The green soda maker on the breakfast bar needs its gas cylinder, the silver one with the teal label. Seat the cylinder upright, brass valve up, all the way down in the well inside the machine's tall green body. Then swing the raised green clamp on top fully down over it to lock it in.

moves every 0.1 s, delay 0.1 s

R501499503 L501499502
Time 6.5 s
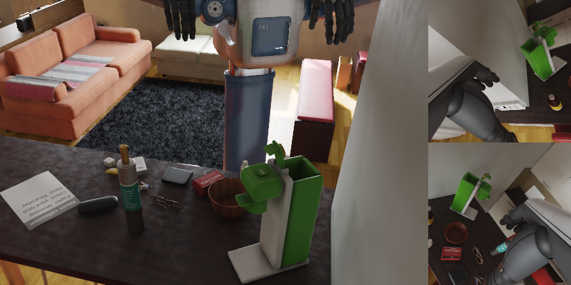C533 R477595585500600499520499402136t521485675i530648677m506649678r482650673l460647646e390569685 L593598582500600500481500598137t521516675i530351677m506351678r482350673l460353646e695561645

hold
Ri501500500m501500500r500485502l500497502
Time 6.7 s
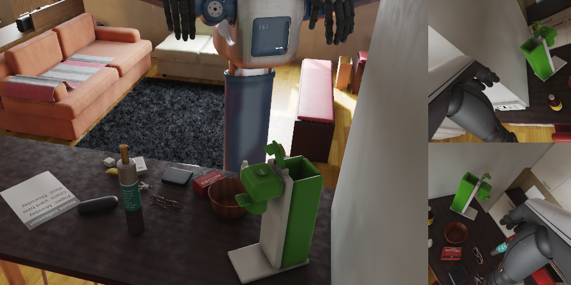C533 R477595585500600499520499402136t521485675i530648677m506649678r482650673l460647646e390569685 L593598582500600500481500598137t521516675i530351677m506351678r482350673l460353646e695561645

Ri503500500m502500500r501441491l502469509
Ri503500500m503500500r502417458l509424494
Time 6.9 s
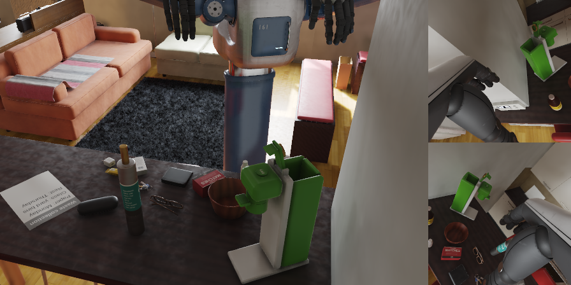C533 R477595585501600499520499402136t521485675i531648677m506649678r482638674l460644648e390570685 L593598582500600500481500598137t521516675i530351677m506351678r482350673l460353646e695561644

Rr503432425l510415454
Rr502471436l506448436
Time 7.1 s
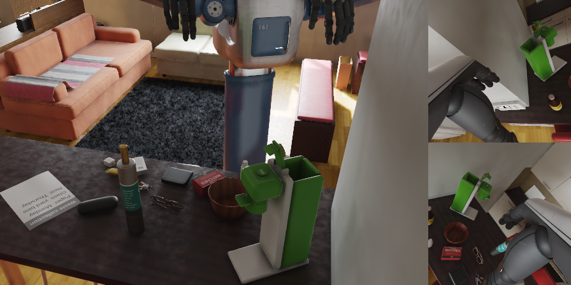C533 R477595585501600499520499402136t521485675i533648677m508649678r484571644l467585649e390570685 L593598582500600500481500598137t521516675i530351677m506351678r482350673l460353646e695561644

Rl501487452 L502499503
Rl500502483
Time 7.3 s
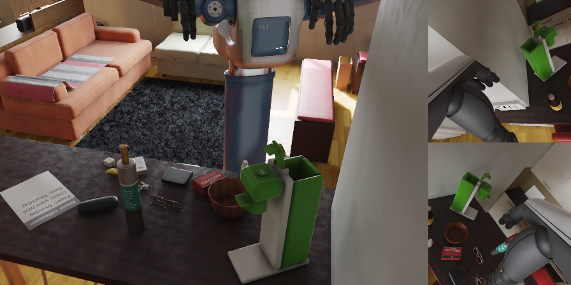C533 R477595585500600499520499402136t521484675i533648677m509649678r485557598l470553598e390569685 L593598582500600500481500598137t521516675i530351677m506351678r482350673l460353646e695561645

Ri501498501r501500497l501502492
R500500499499499500500t500504501i501493501m500496500
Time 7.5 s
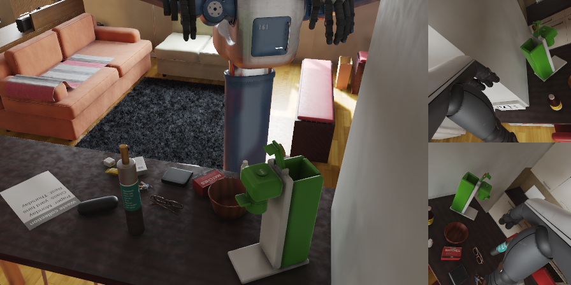C533 R477595585500600499520499402136t521484675i533648677m509649678r485557595l469554589e390569685 L593598582500600500481500598137t521516675i530351677m506351678r482350673l460353646e695561645

R497502495499498500500t500507502i500490501m500493500r500500499
R492506488498496500500t500509501i500490500m500490500
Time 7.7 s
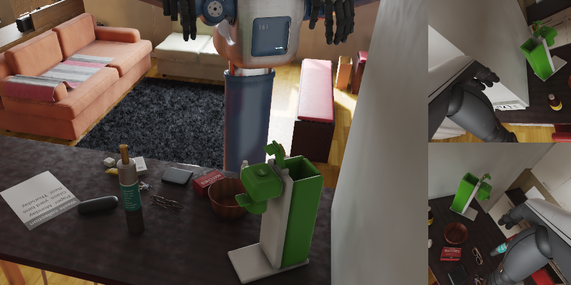C533 R477595584500600499521499402136t521487676i534642678m509647678r486557594l470555585e389570685 L593598582500600500481500598137t521516675i530351677m506351678r482350673l460353646e695561645

R487511479496493501500t500510501i500491500m500490500
R483515471495490501500t500510500i500490500m500490500
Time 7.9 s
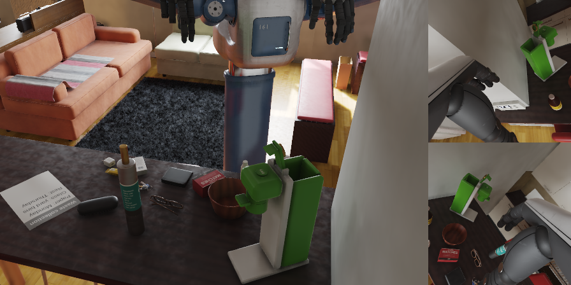C533 R474597580500600497525497403123t522493677i534636678m509640678r486557594l470555585e389573683 L594598582500600500481500598137t521516675i530351677m506351678r482350673l460353646e695561645

R479518466494488501500t500510500i500490500m500490500
R478519465493488500500t500509500i500490500m500489500
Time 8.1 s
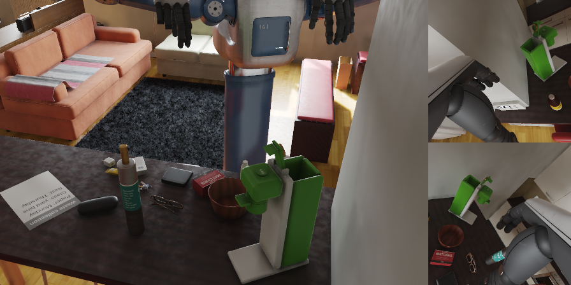C533 R470600573500600494533494406110t522500677i534629678m509633678r486557594l470555585e387581679 L593598582500600500481500598137t521516675i530351677m506351678r482350673l460353646e695561645

R480518467493489500500t500509500i500490500m500489500
R481517468494489501500t500509500i500490500m500489500
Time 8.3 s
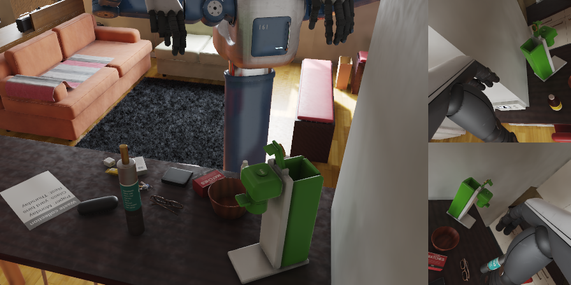C533 R465605564502599489541489410098t522506677i534623678m509626678r486557594l470555585e385594674 L593598582500600500481500598137t521516675i530351677m506351678r482350673l460353646e695561645

R479518468494489502500t500509500i500496500m500490500e505542479
R477519467493488502500t500509500i500496500m500495500e506539480
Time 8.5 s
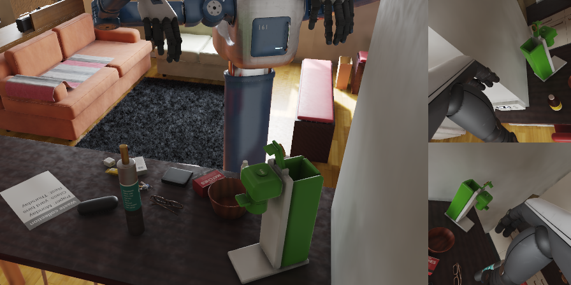C533 R460608556502599485549486414085t522512677i534616678m509619678r486557594l470555585e386605668 L593598582500600500481500598137t521516675i530351677m506351678r482350673l460353646e695561645

R477521465493488501500t500508500i500496500m500495500e505530486
R475520463492488501500t500502500l500500499e506524487 L501499502
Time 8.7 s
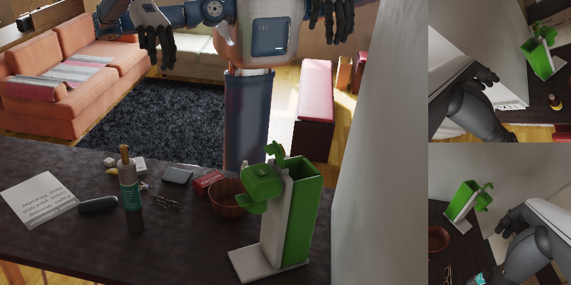C533 R456613547503598481557482420077t522517677i534615678m509616678r486557594l470555585e387615663 L594598582500600500481500598137t521516675i530351677m506351678r482350673l460353646e695561645

R475521463492488501500t500498500i500499500m500499500l501500500e510528479
R475521462493488501500t500501500m500499500l501500500
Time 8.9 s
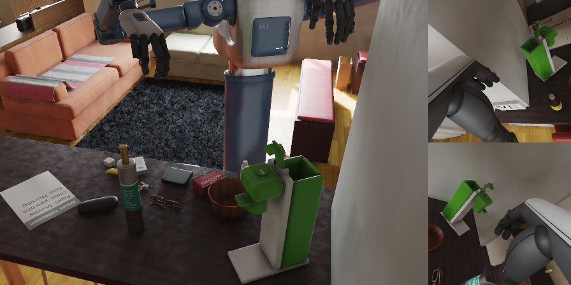C533 R450617538505597476565478427073t522519677i534612678m509613678r486557594l470555584e388619661 L594598582500600500481500598137t521516675i530351677m506351678r482350673l460353646e695561645

R476520462493488501500t500507499i500496499m500496499r500500499l500500499
R478520462493488501500t500500499i500499500m500499500r500500501l499500500
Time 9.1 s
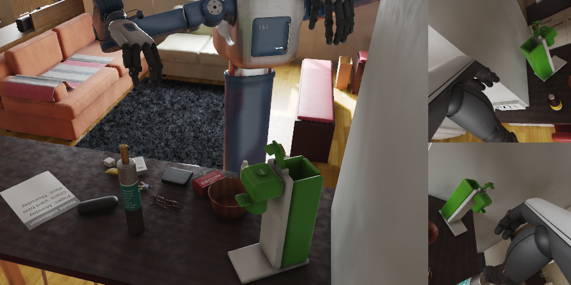C533 R444622529507596472571475434073t522519677i534612678m509613678r486557594l470555585e391626656 L593598582500600500481500598137t521516675i530351677m506351678r482350673l460353646e695561645

R479523464493489501500t499500500i500501500l500500501
R481526466494490501500t500499500i500502500r500500501l501500501
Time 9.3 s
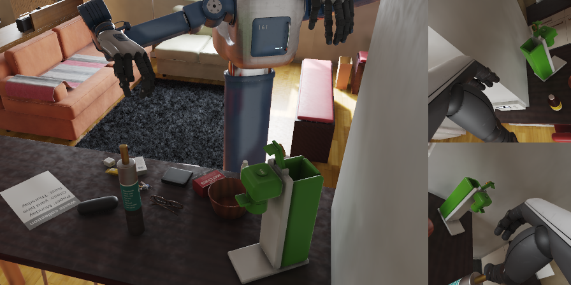C533 R439628520510594468577472442069t522521676i534611678m509611678r486557594l469555584e395632649 L593598582500600500481500598137t521516675i530351677m506351678r482350673l460353646e695561645

R482531470495492502500l501500500
R484533474496495502500
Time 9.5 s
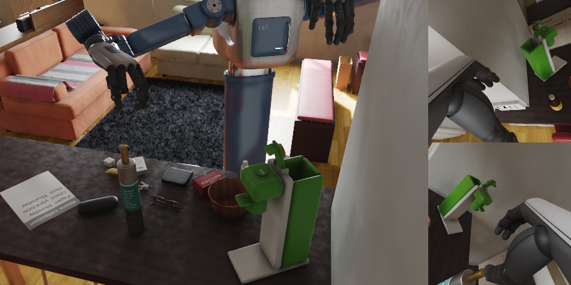C533 R435634512512593465581470450070t521521677i534612678m509612678r486557594l470555585e399637643 L593598582500600500481500598137t521516675i530351677m506351678r482350673l460353646e695561645

R487532480497497501500
R491528487
